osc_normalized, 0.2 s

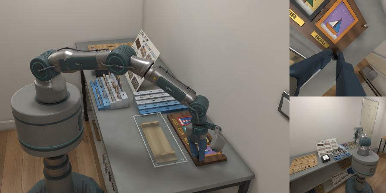R 704 -415 47, 12 -14 -98, 60 -78 18, 17. Base. Camera 289 -1388 974, 13 84 -52, 99 -14 3

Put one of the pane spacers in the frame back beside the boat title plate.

[-0.003, -0.001, -0.050, 0.000, 0.000, 0.000, 0.69, 0.000, 0.000, 0.000]
